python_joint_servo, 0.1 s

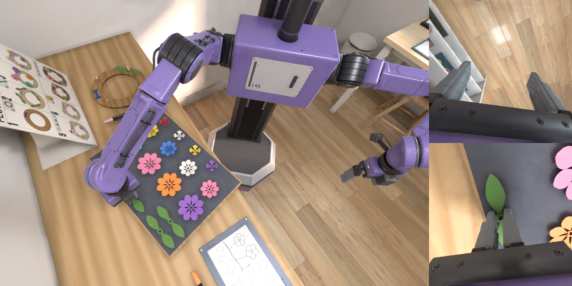R joints 126 4 -24 72 39 -68 -66, 584 -414 22, 0 1 -100, -82 57 0, 14. L joints 140 79 48 124 64 112 -169, 402 328 90, 0 0 -100, -11 99 1, 94. Torso joints 624. Base. Camera 721 -151 739, -48 -3 -88, -17 98 6
right.servo_j([2.199, 0.077, -0.417, 1.253, 0.676, -1.183, -1.151])
right.gripper.move(0.014)
left.servo_j([2.443, 1.384, 0.836, 2.164, 1.121, 1.957, -2.948])
left.gripper.move(0.094)
torso.move(0.624)
base.move(0.000, 0.000, 0.000)

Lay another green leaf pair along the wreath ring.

right.servo_j([2.198, 0.078, -0.416, 1.251, 0.675, -1.184, -1.151])
right.gripper.move(0.011)
